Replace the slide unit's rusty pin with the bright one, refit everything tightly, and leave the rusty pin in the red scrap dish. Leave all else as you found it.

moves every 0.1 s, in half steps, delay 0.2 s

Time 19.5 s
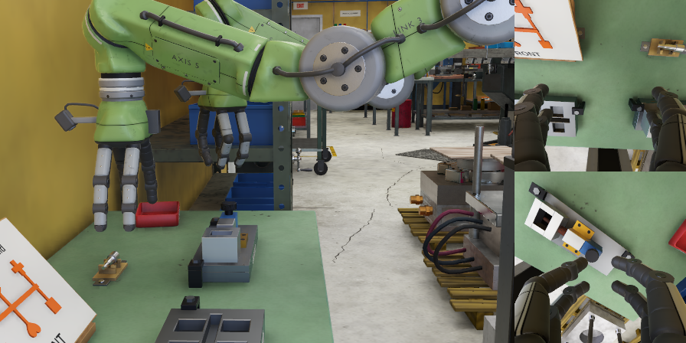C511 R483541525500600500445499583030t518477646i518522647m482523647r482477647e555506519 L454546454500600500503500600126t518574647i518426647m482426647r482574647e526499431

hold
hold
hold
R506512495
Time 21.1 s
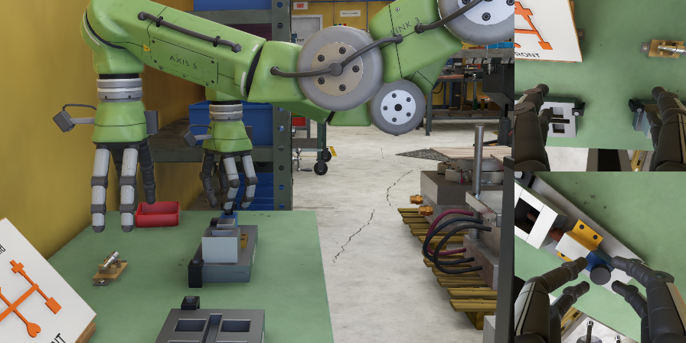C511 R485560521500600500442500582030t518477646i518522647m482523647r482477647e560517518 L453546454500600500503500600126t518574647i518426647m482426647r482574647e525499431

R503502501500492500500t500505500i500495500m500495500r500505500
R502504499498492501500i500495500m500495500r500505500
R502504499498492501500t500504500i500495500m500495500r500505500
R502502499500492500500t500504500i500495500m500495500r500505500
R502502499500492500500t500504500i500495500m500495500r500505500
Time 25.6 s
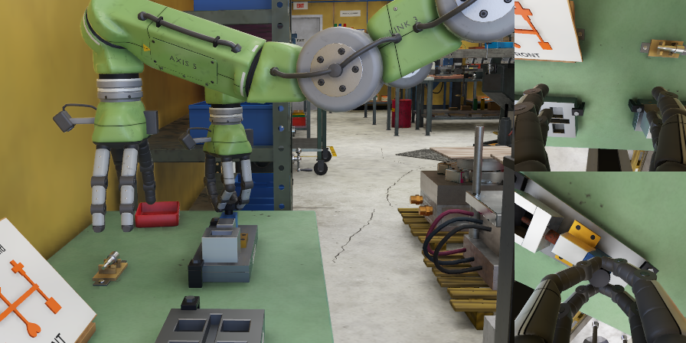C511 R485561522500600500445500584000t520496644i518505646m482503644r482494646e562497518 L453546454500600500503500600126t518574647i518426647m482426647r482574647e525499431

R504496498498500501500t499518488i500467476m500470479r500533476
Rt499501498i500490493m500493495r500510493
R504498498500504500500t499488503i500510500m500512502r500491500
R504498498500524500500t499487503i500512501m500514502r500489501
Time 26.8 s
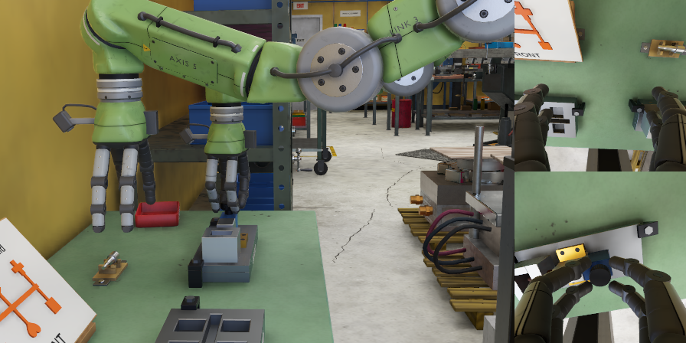C511 R485561522500600499544501590021t519482646i518519647m482518646r482482646e563502518 L453546454500600500503500600126t518574647i518426647m482426647r482574647e525499431

R502498499499610498500
R504498498499610498500
R502498499502608499500
R502498499502608499500
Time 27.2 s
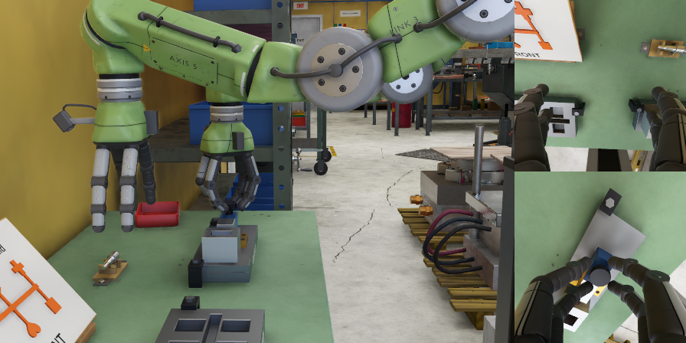C511 R486561522500600499596500530020t519482646i518518647m482517647r482482646e562505518 L453546454500600500503500600126t518574647i518426647m482426647r482574647e525499431

R502498499500610500500
R502500499499610498500
R502498499499608498500
R502498499500608500500
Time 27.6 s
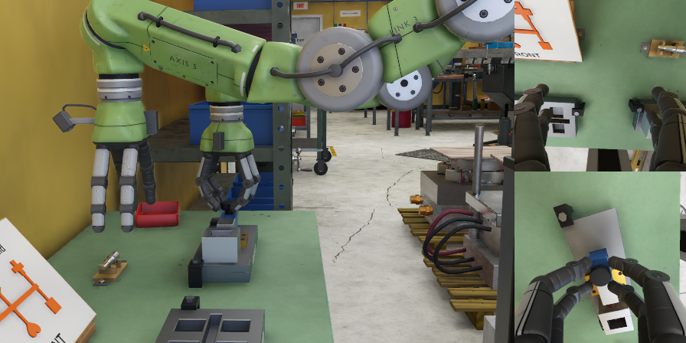C511 R486561522500600500587500451020t519482646i518518647m482517647r482482646e562508518 L453546454500600500503500600126t518574647i518426647m482426647r482574647e525499431

R502498499500610500500
R502500499500610500500
R502500499500608500500
R502500499499608498500
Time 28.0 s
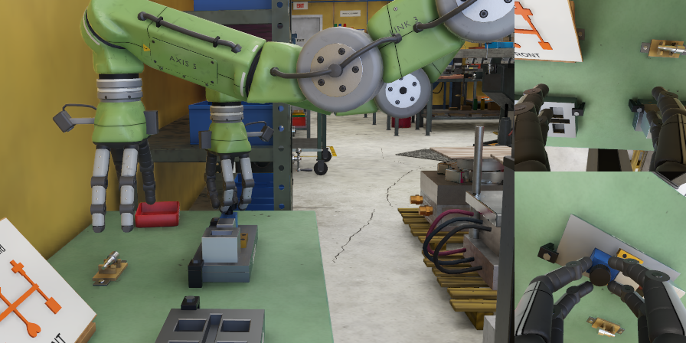C511 R485560522500600500524500403020t519482646i518518647m482517647r482482646e562511518 L453546454500600500503500600126t518574647i518426647m482426647r482574647e525499431

R502498499499610498500
R502498499500610500500
R502498499500608500500
R502498499500608500500
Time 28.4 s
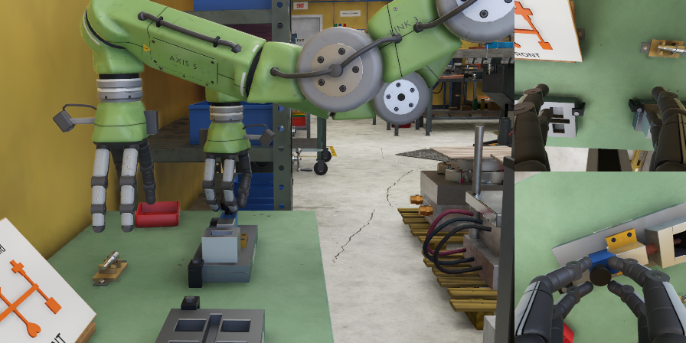C511 R486561522500600500446500416020t519482646i518518647m482517647r482482646e561514518 L453546454500600500503500600126t518574647i518426647m482426647r482574647e525499431

R502500499499610498500
R502498499499610498500
R502498499500608500500
R502500499500608500500
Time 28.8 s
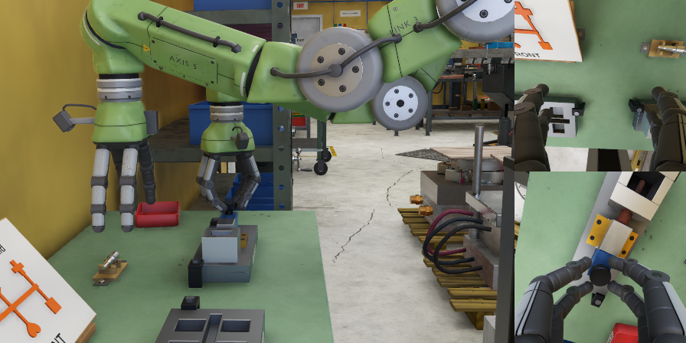C511 R486561522500600500402500481020t519482646i518518647m482517647r482482646e560516518 L453546454500600500503500600126t518574647i518426647m482426647r482574647e525499431

R502498499500606500500
R502498499500588500500
R502498499500562500500
R502500499500534500500
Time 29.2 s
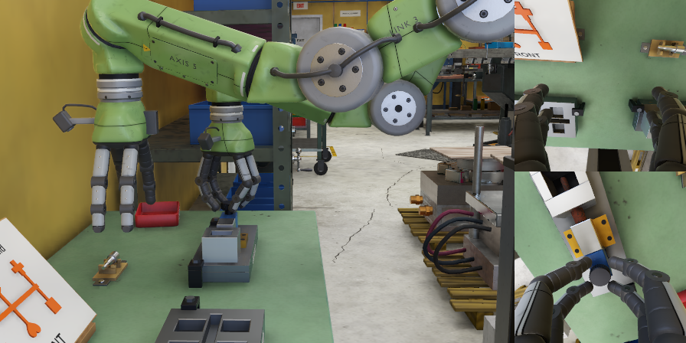C511 R485560521500600500417500555020t519482646i518518647m482517647r482482646e560518518 L453546454500600500503500600126t518574647i518426647m482426647r482574647e525499431

hold
hold
hold
Rt500505500i500495500m500495500r500504500
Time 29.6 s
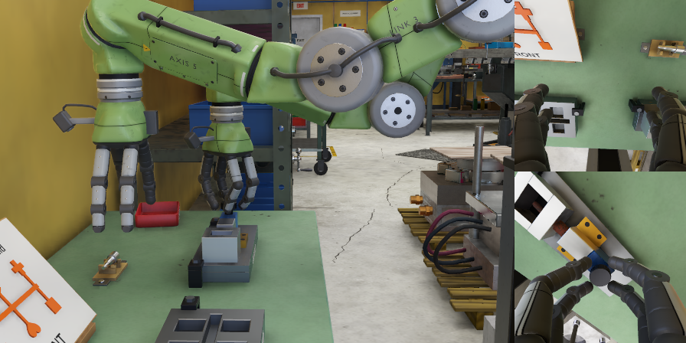C511 R485561521500600500431500572020t519482646i518518647m482517647r482482646e560518518 L453546454500600500503500600126t518574647i518426647m482426647r482574647e525499431

hold
Ri500495500m500495500r500504500
Rt500505500i500495500m500495500r500505500
Rt500505500i500495500m500495500
Ri500495500m500495500r500505500
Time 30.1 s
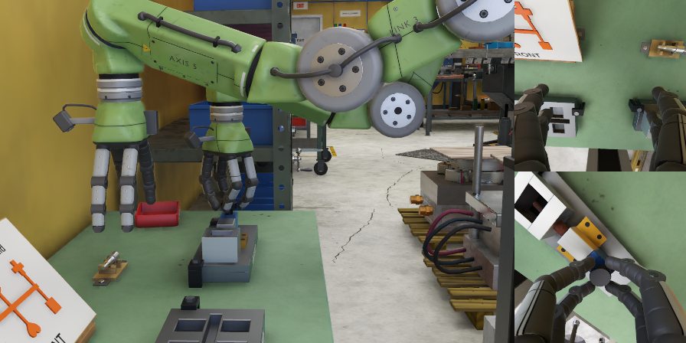C511 R485561521500600500430500572010t519487646i518513647m482513647r482486646e560518518 L453546454500600500503500600126t518574647i518426647m482426647r482574647e525499431

Rt500505500i500495500m500494500r500505500
R502498499500496500500t500505500i500494500m500494499r500502500
R502498499500478500500t500507497i500489495m500489495r500510496
R502500499500454500500t500519489i500472483m500471482r500528484
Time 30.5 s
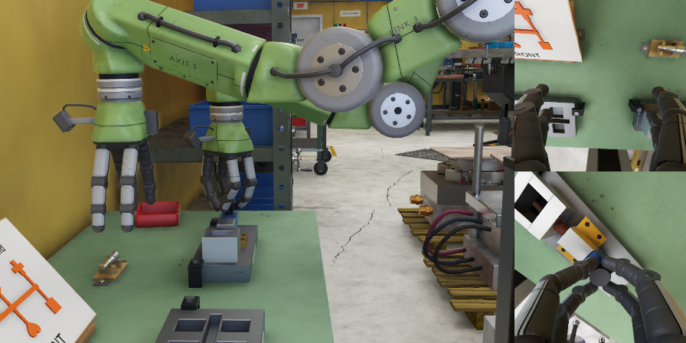C511 R485560521500600500430500571002t519492647i518509647m482510648r482489647e560518518 L453546454500600500503500600126t518574647i518426647m482426647r482574647e525499431

R502500499500424500500t499528481i500460469m500460469r500540471
R502498499500402500500t499521486i500467478m500467478r500532479
R504496498501394502500t499523486i500465476m500467477r500533478
R504494498501392502500t499525483i500462472m500464473r500536474
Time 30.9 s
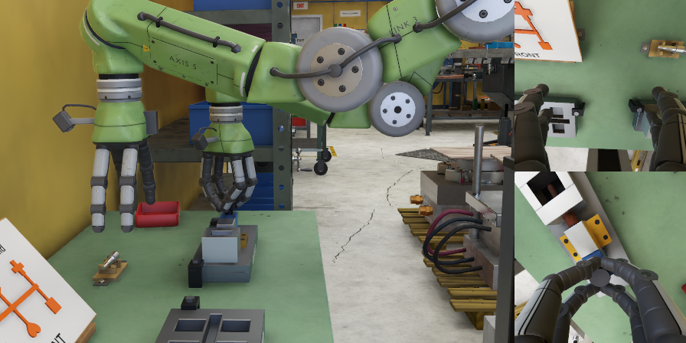C511 R485561522500600500407500536000t519496645i518506646m482504645r482494645e560517518 L453546454500600500503500600126t518574647i518426647m482426647r482574647e525499431

R504496498500390500500t499528480i500458467m500460468r500540469
R504496498500390500500t499529479i500457465m500459466r500541467
R504494498501390502500
R504494498501392502500
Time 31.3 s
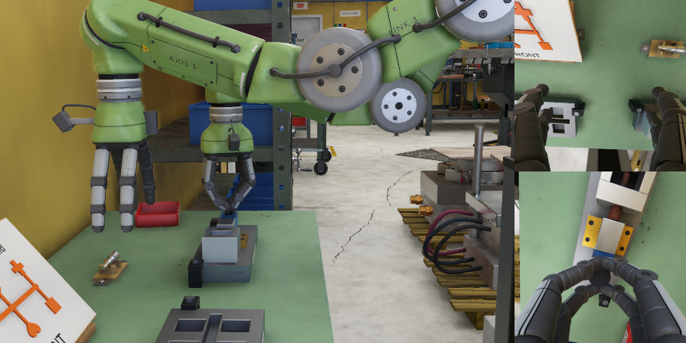C511 R485561521500600500409500458000t520496645i518506646m482504645r482494645e561515518 L453546454500600500503500600126t518574647i518426647m482426647r482574647e525499431

R503494501500392500500
R503494501500390500500
R503494501501390502500
R503494501501392502500
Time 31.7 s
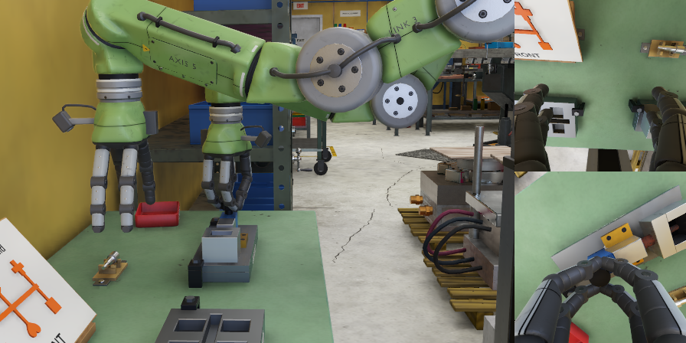C511 R485561521500600499468500405000t520497644i518506646m482504645r482494645e561513518 L453546454500600500503500600126t518574647i518426647m482426647r482574647e525499431

R503494501501392502500
R503494501501390502500
R503494501501390502500
R503494501501392502500
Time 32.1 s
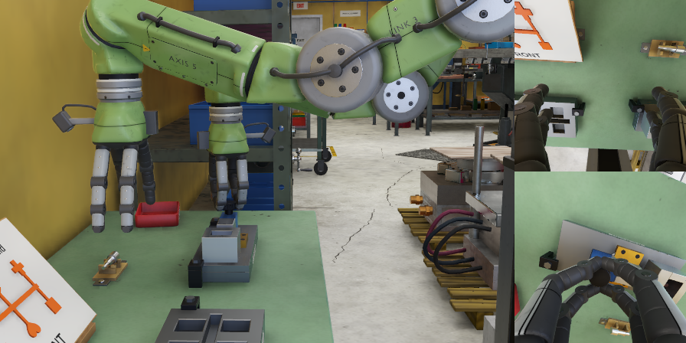C511 R486561521500600500547500411000t520497644i518506646m482504645r482494645e562511518 L453546454500600500503500600126t518574647i518426647m482426647r482574647e525499431

R503494501501392502500
R501494502500390500500
R500494500498390501500
R500494500499392503500
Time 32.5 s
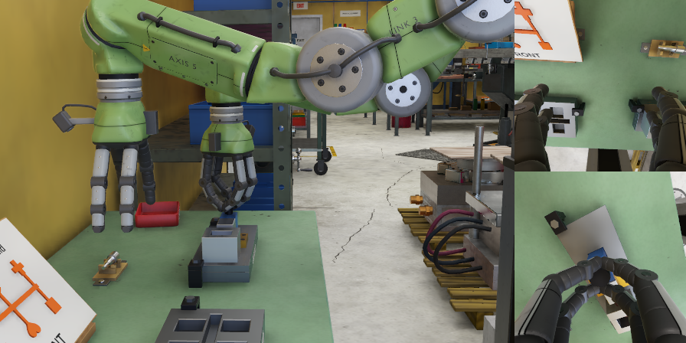C511 R486561521500600500596500473000t520497644i518506646m482504645r482494645e562508518 L453546454500600500503500600126t518574647i518426647m482426647r482574647e525499431

R500494500499392503500
R500494500501390502500
R502494499501390502500
R502494499501390502500
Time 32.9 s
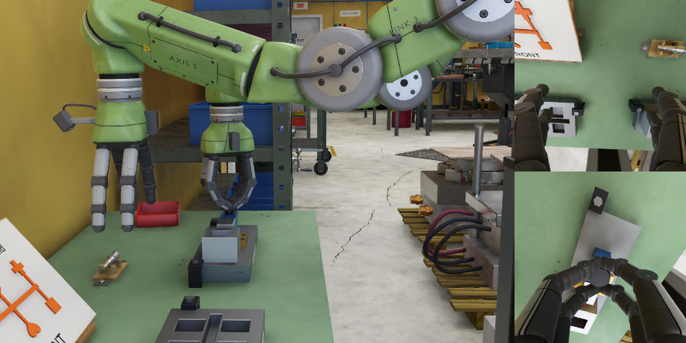C511 R486561522500600500586500551000t520497644i518506646m482504645r482494645e562506518 L453546454500600500503500600126t518574647i518426647m482426647r482574647e525499431

R502494499498390501500
R502494499498392501500
R502494499500392500500
R501494497500394500500
